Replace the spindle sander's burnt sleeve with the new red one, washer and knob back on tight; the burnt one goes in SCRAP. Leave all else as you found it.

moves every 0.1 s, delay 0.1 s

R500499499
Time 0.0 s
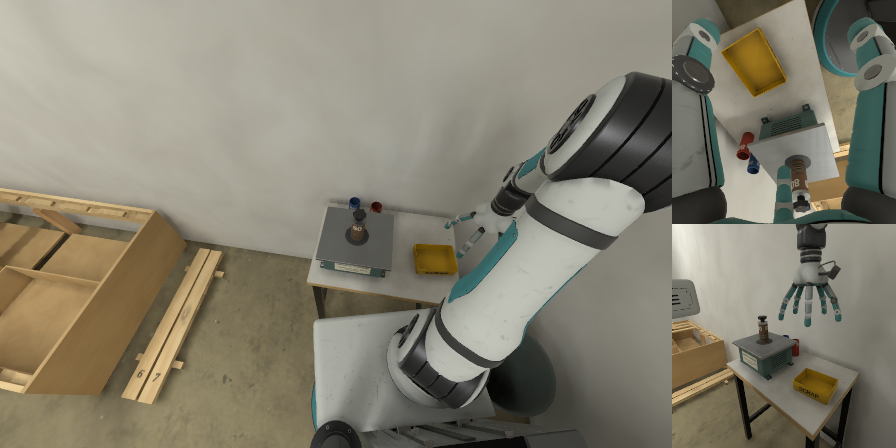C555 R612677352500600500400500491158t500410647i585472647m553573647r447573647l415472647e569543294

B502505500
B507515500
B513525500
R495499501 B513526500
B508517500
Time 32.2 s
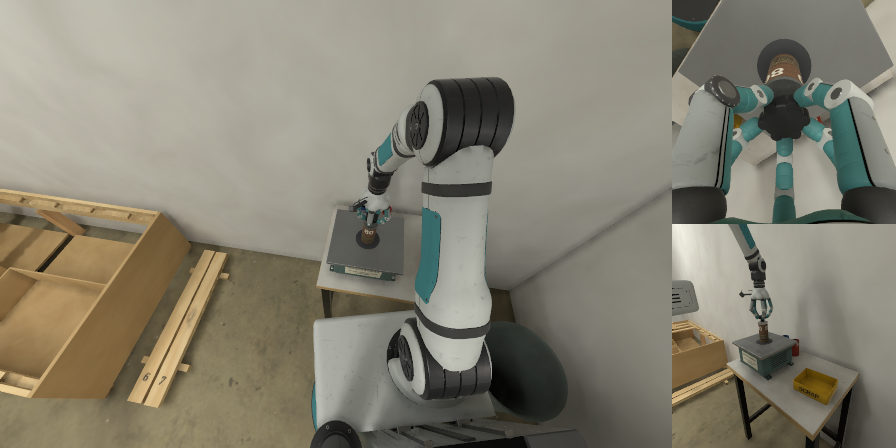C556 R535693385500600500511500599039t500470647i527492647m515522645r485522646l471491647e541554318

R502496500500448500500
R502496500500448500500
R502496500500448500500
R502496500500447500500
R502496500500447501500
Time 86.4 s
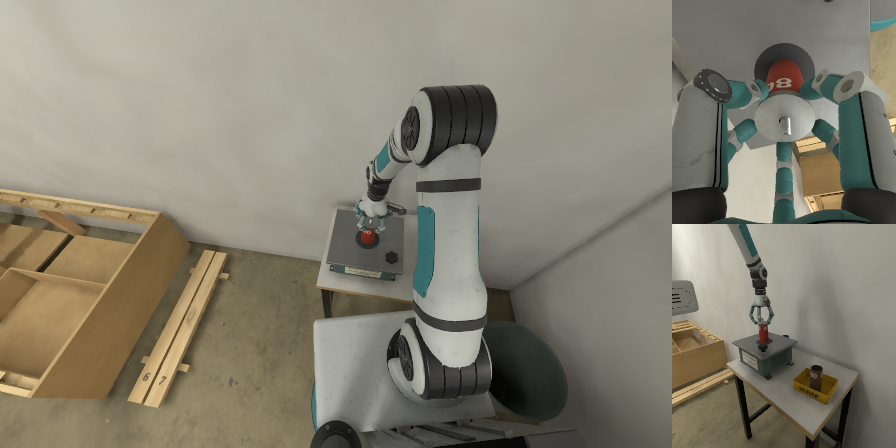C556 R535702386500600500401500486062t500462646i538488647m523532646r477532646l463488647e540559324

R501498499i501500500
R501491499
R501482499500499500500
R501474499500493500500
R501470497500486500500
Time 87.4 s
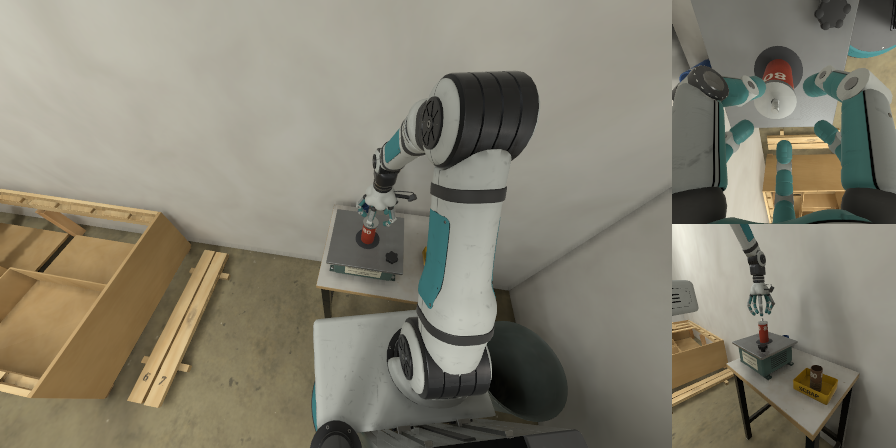C555 R541688379500600500412500452065t500460646i539487647m524533646r476533647l461487647e544548311

R528510466500481500500
R526513468500481500500
R522516472500482500500
R516521480500483500500
R511526487500483500500
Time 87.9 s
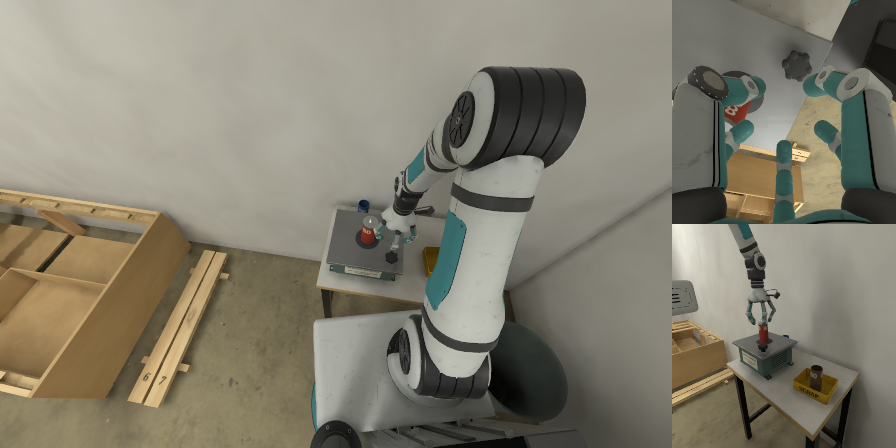C555 R554696363500600500434500425065t500460646i539487647m524533646r476533647l461487647e550547310

R506530493500483500500
R502531498500485500500
R500519499500491499500
hold
R500499498
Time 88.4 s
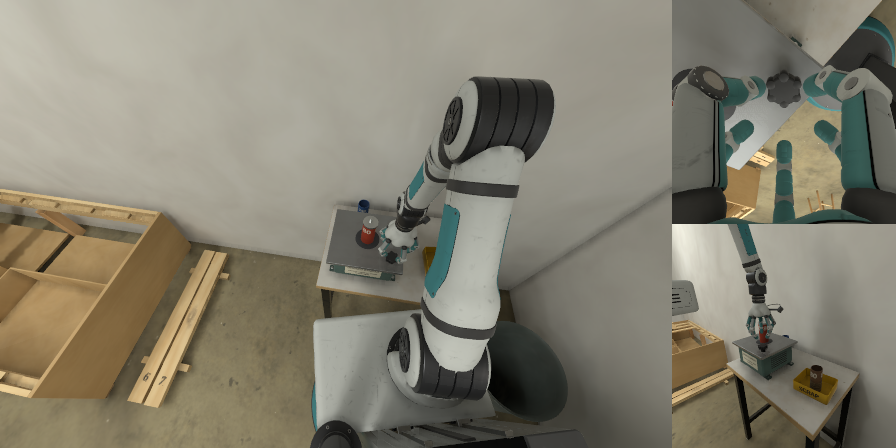C556 R556709360500600500454500411065t500460646i539487647m524533646r476533647l461487647e551554318

hold
R501501499
R501509499
R501518499
R500522500
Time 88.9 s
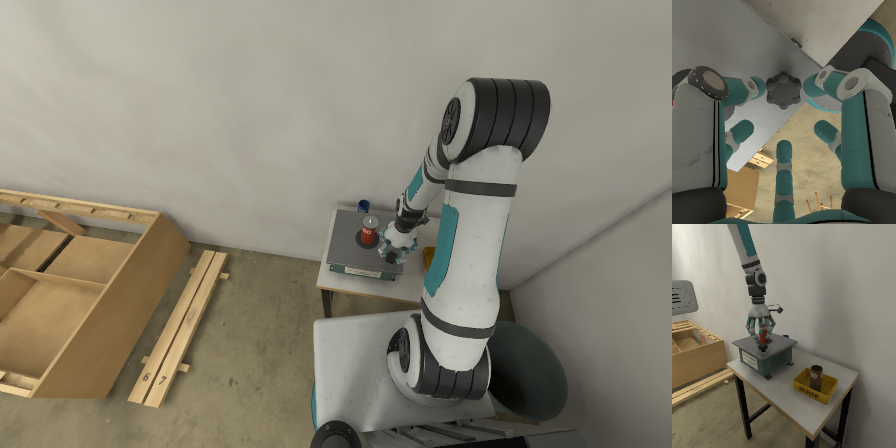C555 R556712360501600500454500411065t500460646i539487647m524533646r476533647l461487647e552557322

R500522499
R501519498
R501515499
R500511499
R500508499
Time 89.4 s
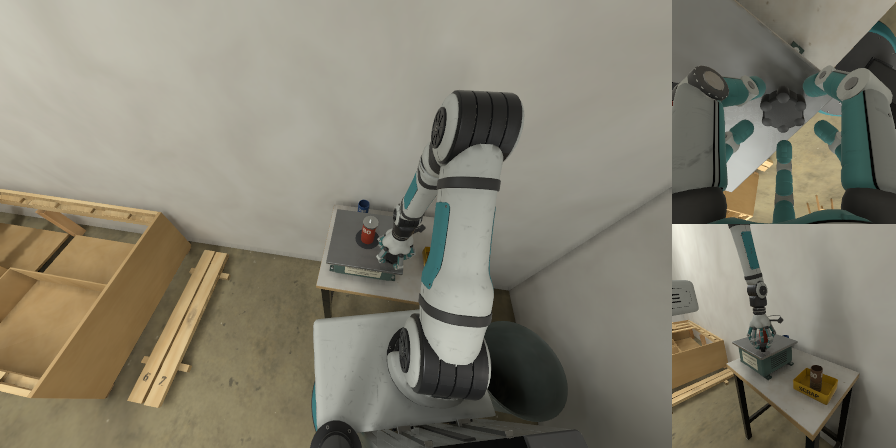C555 R556723360501600500454500411065t500460646i539487647m524533646r476533647l461487647e552564329

R501504499
R501501499
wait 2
Rt500501500i498500500m500499500r501499500l502501500
Rt500504500i495501500m497496500r503496500l505502500
Rt500508500i492502500m495494500r505493500l508503500
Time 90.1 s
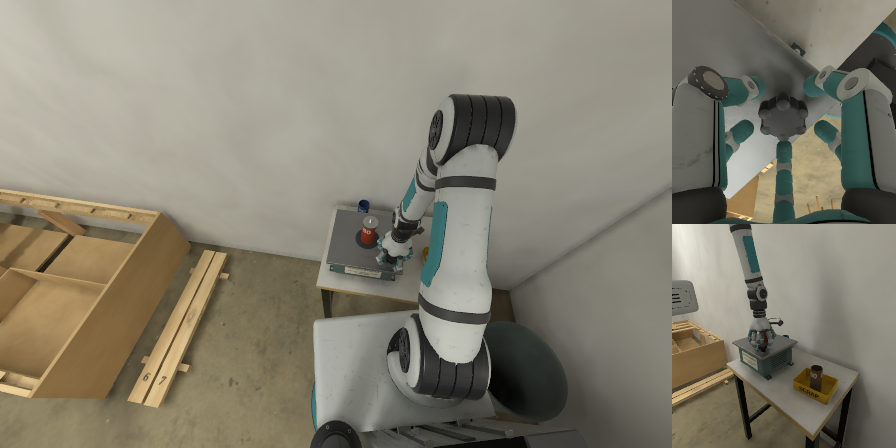C555 R556725360501600500454500411065t500460646i539487647m524533646r477533647l462488647e552565330

Rt500510500i490503500m494492500r506491500l510503500
Rt500511500i489504500m493491500r507490500l511503500
Rt500501500i497501499m498497499r502497499l504501499
Rt500504498i493503496m496494497r505493496l508503496
Rt500508495i487504493m492488493r508488492l514505492
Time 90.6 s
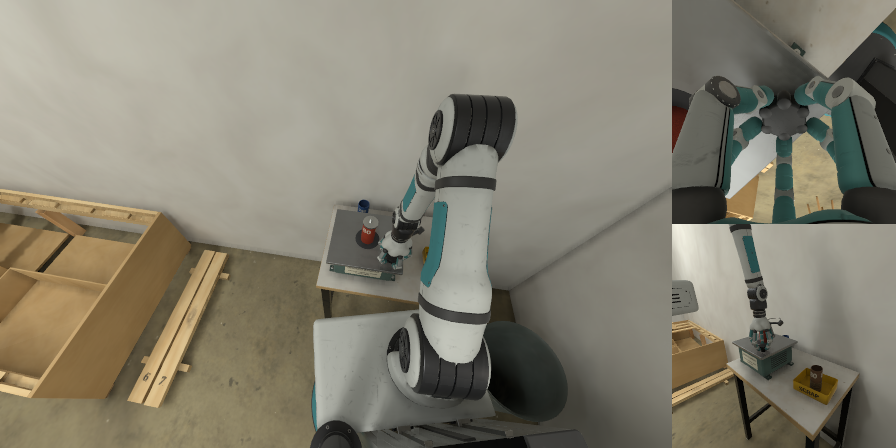C555 R556725360501600500454500411045t500470647i529490647m518525647r482525647l471490647e552565330

R500498500t500511495i485505493m490487493r510486492l516506492
R500493499r509487493
R501486499500499501500i487506494
R501475499500497501500
R501466499500495500500i487507494m489489493
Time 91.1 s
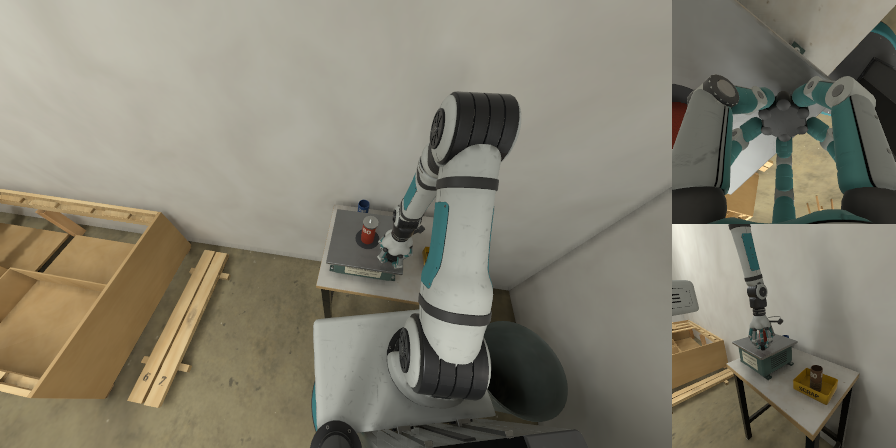C556 R556720360500600500455500411042t500472645i527490645m518524645r483524645l473491645e552560325

R500460499500493500500
R500459500500493500500
R498461502500493500500
R495463506499493500500
R490468513499493500500
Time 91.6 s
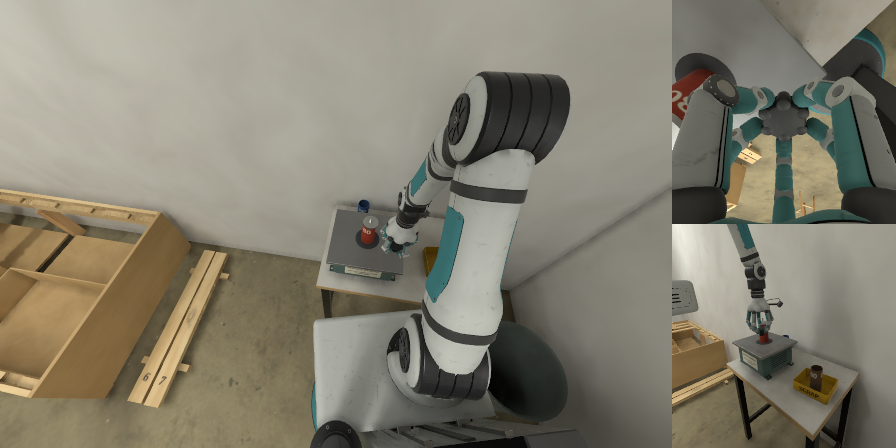C555 R555699361500600500467500406042t500472645i527490645m518524645r483524645l472491645e550547310

R485473519500493500500
R480478524500493500500
R477481528500493500500
R476482529500493500500
R476482528500493501500
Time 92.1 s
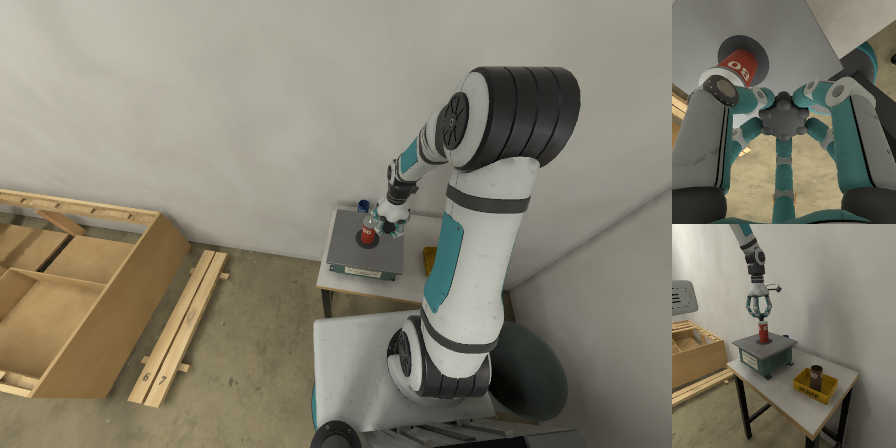C555 R545686374501600500480500402042t500472645i527490645m518524645r483524645l472491646e544546308

R480487525500494501500
R484493520500495500500i488507494m489489493
R490501512500497500500
R495508506501498501500
R499514502
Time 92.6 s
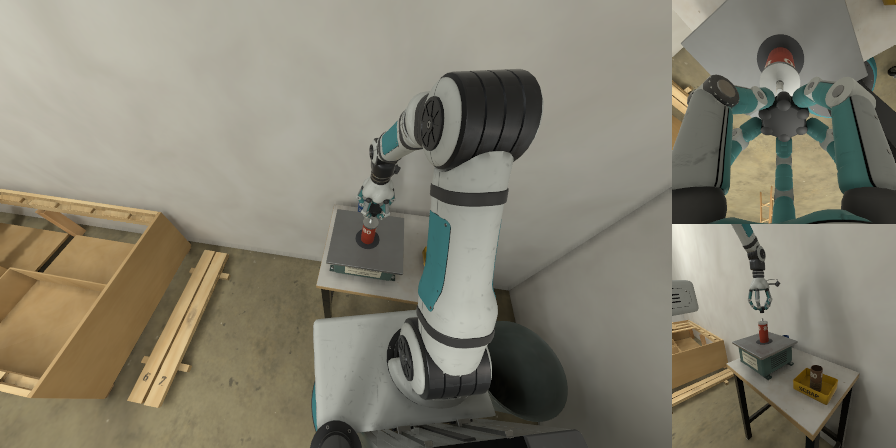C556 R535683385501600499489500401042t500472645i527491645m517524645r483524645l472490646e541549313

R501515500
R501510499
hold
hold
hold
